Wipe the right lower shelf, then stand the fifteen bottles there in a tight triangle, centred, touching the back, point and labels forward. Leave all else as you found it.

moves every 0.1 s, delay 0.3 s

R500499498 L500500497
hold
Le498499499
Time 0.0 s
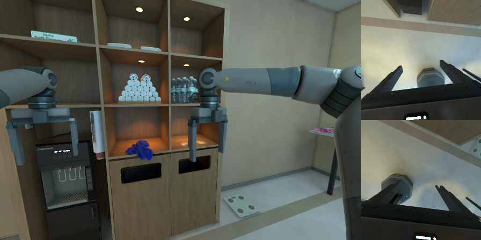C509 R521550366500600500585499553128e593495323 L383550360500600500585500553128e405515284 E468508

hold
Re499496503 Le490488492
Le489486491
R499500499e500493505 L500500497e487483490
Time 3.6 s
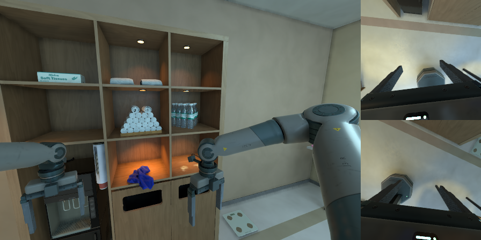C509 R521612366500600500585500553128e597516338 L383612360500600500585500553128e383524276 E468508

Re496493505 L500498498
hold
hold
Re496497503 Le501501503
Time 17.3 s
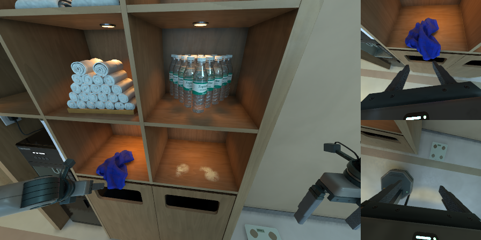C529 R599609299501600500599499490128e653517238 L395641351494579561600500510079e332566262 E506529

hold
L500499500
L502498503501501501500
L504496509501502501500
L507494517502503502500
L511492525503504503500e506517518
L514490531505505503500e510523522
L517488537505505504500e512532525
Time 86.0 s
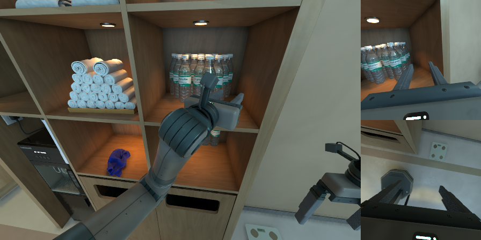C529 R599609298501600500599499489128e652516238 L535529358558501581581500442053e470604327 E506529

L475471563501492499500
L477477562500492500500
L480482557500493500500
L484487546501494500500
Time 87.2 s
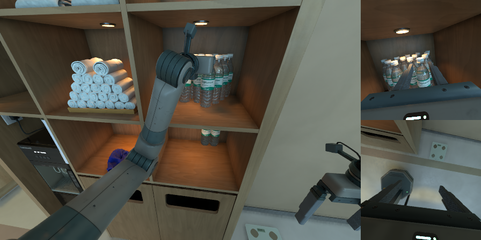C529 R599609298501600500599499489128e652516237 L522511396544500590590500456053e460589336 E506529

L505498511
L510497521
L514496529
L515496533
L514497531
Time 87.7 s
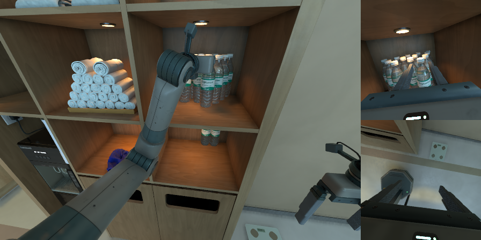C529 R599609298501600500599499489128e652516237 L522511398544501590590500456053e461588336 E506529

L510498524
L507499517
L504499511
L503498507
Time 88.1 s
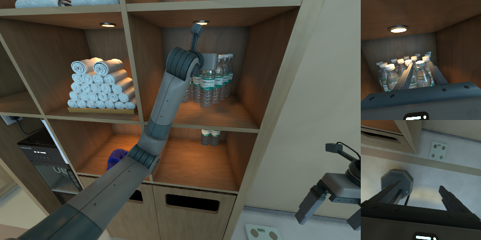C529 R599610298501600500599499489128e652516237 L527510408544501590590500456053e462585337 E506529

hold
hold
hold
L498499499500500499474
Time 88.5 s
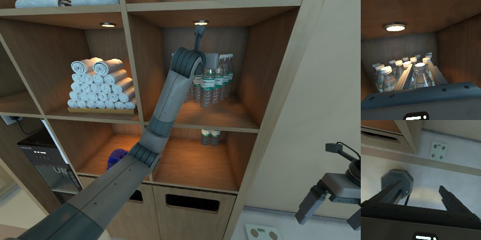C529 R599609298501600500599499489128e652516237 L530510413544501590590500456053e464584337 E506529

hold
L498499499
hold
L499498499500500500493
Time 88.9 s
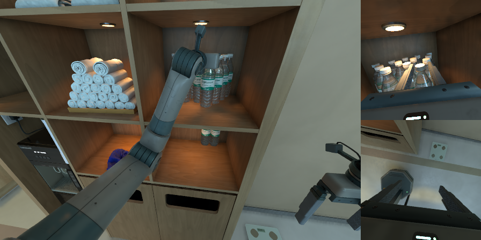C529 R599609298501600500599499489128e652516237 L530510413544501590590500456032e464584337 E506529

L499493497501500500504
L498488495
L497484486
L495483476
L493487466e499497501
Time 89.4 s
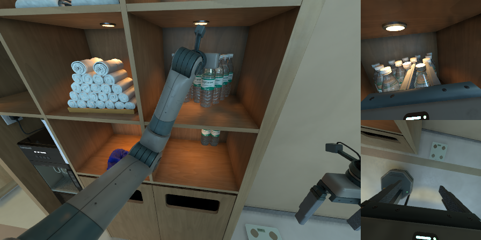C529 R599610298501600500599499489128e652516237 L530510414544501590590500456032e464583337 E506529

L492491461
L493495465500501500500
L494497473
L496498484
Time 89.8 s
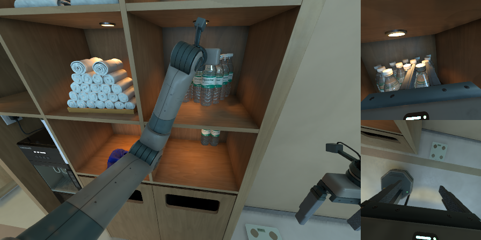C529 R599609297501600500599499489128e652516237 L529506408544500590590500456032e464582337 E506529

hold
L498498496
hold
hold
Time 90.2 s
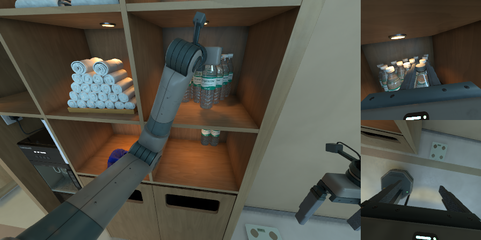C529 R599609298501600500599499489128e652516237 L528505399545501589589500455032e464582337 E506529

hold
L499497498501500499500
hold
L499497497
L498497497
hold
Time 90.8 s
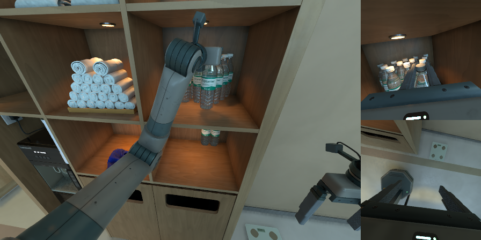C529 R599609298501600500599499489128e652516237 L528505398545501589589500455032e464582337 E506529

L498497498
hold
hold
L496497490501503500500
L494496480501505500500
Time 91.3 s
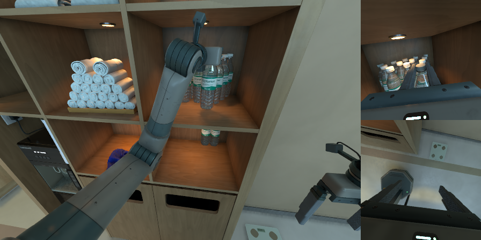C529 R599609298501600500599499489128e652516237 L528505398545500589589500455032e464582337 E506529

L489496463501510500500
L486494449500514500500
L483494436500518500500
L482493429500521500500
L481495425501522500500
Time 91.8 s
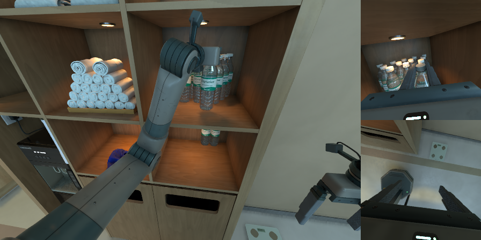C529 R598610298501600500599499489128e652516237 L526505393549500587587500451032e463583337 E506529

L481498425501522500500
L481508429501522500500
L483522436501521500500e475522498
L486541453500517500500e468543492
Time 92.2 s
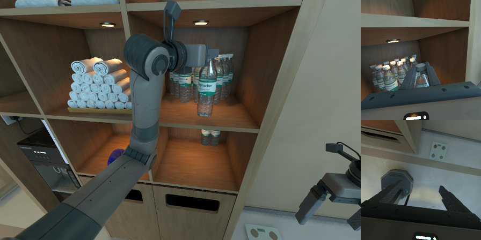C529 R599609298501600500599499489128e652517237 L521504373566500575575500434032e459584338 E506529

L490556470500513500500e468563483
L494567485500510500500e475577471
L497571495500507500500e480584461
L498573500500505500500e481584453
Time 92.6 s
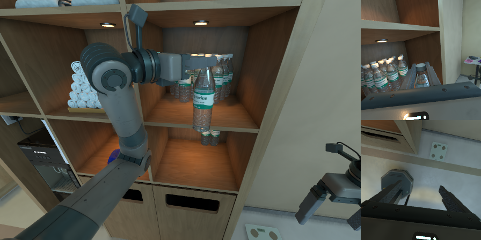C529 R599610298501600500599499489128e652517237 L516509353581500559559500419032e453589338 E506529

L498573501e481581447
L498573501e481577442
L497572501e482572437
L497572500500499500500e483566432
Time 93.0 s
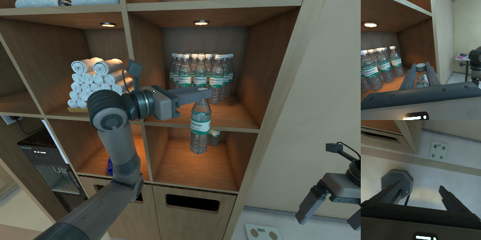C529 R599610298501600500599499489128e653517237 L515535350586500551551500414032e444620323 E506529

L497572500500498499500e484561427
L498573500500496500500e486556423
L498572502500494500500e489549421
L499569513501491500500e497539426
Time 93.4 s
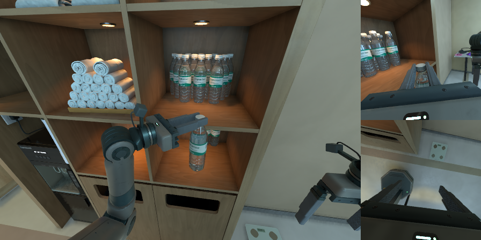C529 R599609298501600500599499489128e653517237 L515558351586500551551500414032e438642303 E506529

L501563526501488500500e506530436
L503553543501485500500
L504541556500483500500
L505528566500482500500
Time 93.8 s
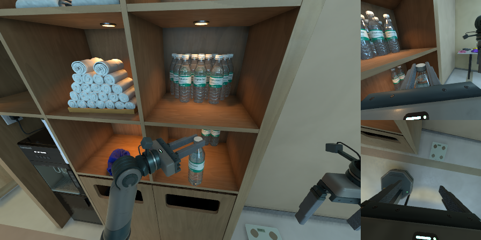C529 R599609298501600500599499489128e653517237 L514579353583500555555500417032e435654284 E506529

L506516571501482499500
L506508574501482499500e551488515
L506504575501482499500e546484523
L507502575501482499500e542481528
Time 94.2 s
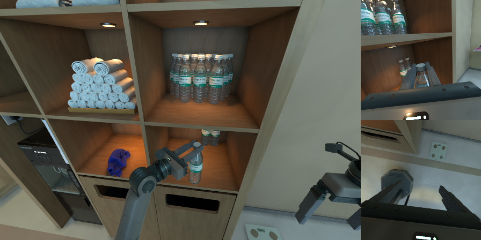C529 R599610298501600500599499489128e653517238 L516594369573500568568501427032e441658273 E506529

L507501575501482499500e535478533
L506500575501482499500e528475538
L506499575501482499500e528471539
L506499574501482499500e528467541
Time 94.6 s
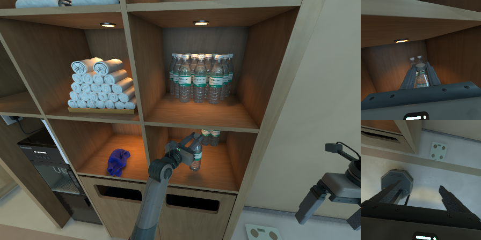C529 R599609298501600500599499489128e652516237 L519598396557499582583501444032e457653281 E506529

L506498573501482499500e530463542
L507499571501484499500e528459544
L508499569501487499500e525455545
L510499565501490499500e517453547
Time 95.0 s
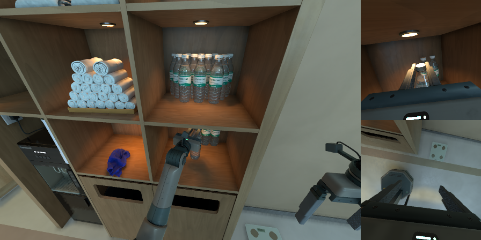C529 R599609298501600500599499489128e652516237 L521600417542498591591501458032e463646290 E506529

L510500560e512452546
L510499550e512455540
L508498540e514459531
L506497529e513466523
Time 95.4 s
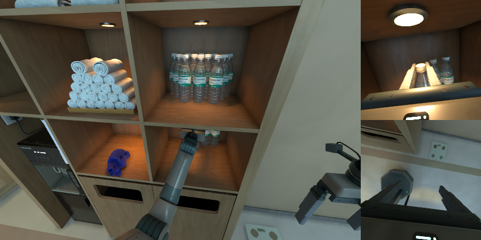C529 R599610298501600500599499489128e652516237 L524602439527498596596501473032e471634303 E506529

L504497520e510473517
L502497510e505483511
L500499503e501491506
Le501496503
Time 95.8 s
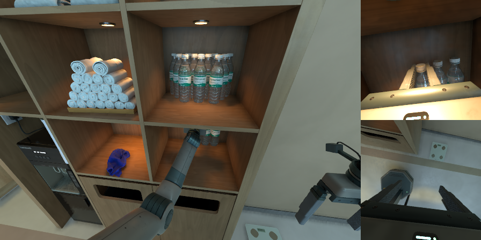C529 R598609297501600500599499489128e652516237 L527604454524497597597501476032e474622312 E506529

hold
hold
hold
hold
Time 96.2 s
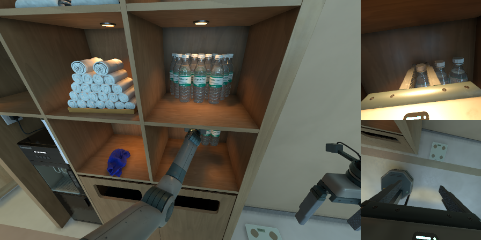C529 R599609298501600500599499489128e652516237 L528605457524497597597501476032e475619315 E506529

hold
hold
hold
L499498498500500500514
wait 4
L498499499
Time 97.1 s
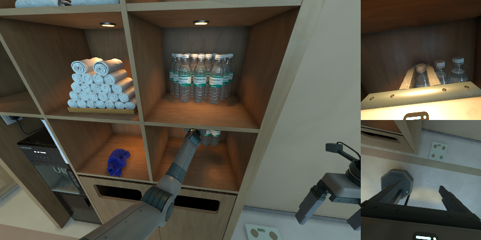C529 R599609298501600500599499489128e652516237 L528605457524498597597501476032e475619315 E506529

L497499499
L495499492
L494499483499499499507
L491498467498500500500
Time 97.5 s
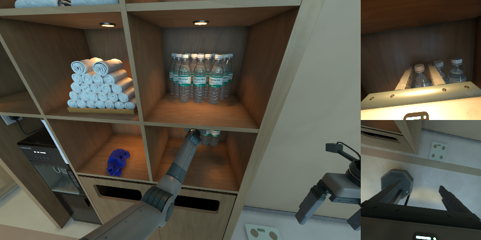C529 R599609298501600500599499489128e652516237 L528604457524497597597501476046e474619315 E506529

L490496451498500500500
L493495437498503500500
L499494428499505500500
L503493424499506500500e474540465
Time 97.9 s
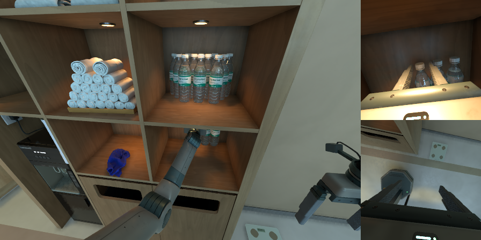C529 R598609298501600500599499489128e652516237 L526604449524499597597501476053e470626311 E506529

L505493422500507500500e477536464
L505493422500507500500e479533464
L505493422500507499500e482530463
L504493422501507499500e484527463
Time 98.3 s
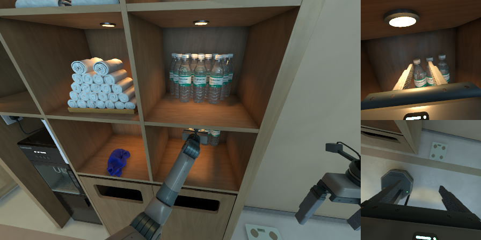C529 R599609298501600500599499489128e652516237 L526603429528501596596500472053e464637303 E506529

L504492422501507500500e486525462
L504492422501506500500e488522462
L505492422500506500500e490520463
L505492422500507500500e492518463
